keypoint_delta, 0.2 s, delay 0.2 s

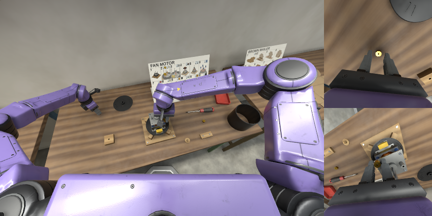R 10 545 277, 0 100 0, -100 0 0, 23. L -451 677 405, 1 100 0, 77 0 -64, 35. Base. Head 0 57. Camera 713, 0 84 54, 100 0 0

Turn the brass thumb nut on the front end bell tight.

R501500500476501500522501501 L501501500 B500500500 E500499
